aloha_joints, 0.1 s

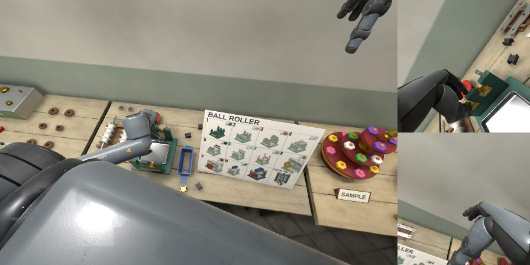R joints 91 74 -52 105 -98 90 -128, 521 -123 1379, 1 0 -100, 100 0 1, 96, tips 17 -13 122, 29 106 123, 6 107 125, -18 107 121. L joints -24 55 -24 123 -8 -61 56, 394 372 914, -5 29 -96, -98 -17 0, 25, tips 17 -25 124, 25 -68 125, 6 -67 124, -13 -42 58. Torso joints 811. Base. Head 22 60. Camera 112 25 1548, 46 18 -87, 37 -93 0
[-0.421, 0.959, -0.423, 2.139, -0.134, -1.073, 0.973, 0.27, 0.017, -0.025, 0.124, 0.025, -0.068, 0.125, 0.006, -0.067, 0.124, -0.013, -0.042, 0.058, 1.588, 1.288, -0.916, 1.840, -1.704, 1.579, -2.230, 1.00, 0.017, -0.013, 0.122, 0.029, 0.106, 0.123, 0.006, 0.107, 0.125, -0.018, 0.107, 0.121, 0.811, 0.000, 0.000, 0.000, 0.379, 1.051]

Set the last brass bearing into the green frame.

[-0.483, 1.054, -0.298, 2.237, 0.016, -1.056, 0.960, 0.29, 0.017, -0.025, 0.124, 0.025, -0.069, 0.125, 0.006, -0.068, 0.124, -0.013, -0.041, 0.063, 1.592, 1.285, -0.916, 1.837, -1.703, 1.582, -2.230, 1.00, 0.017, -0.013, 0.122, 0.029, 0.106, 0.124, 0.006, 0.107, 0.125, -0.018, 0.107, 0.121, 0.810, 0.000, 0.000, 0.000, 0.379, 1.050]
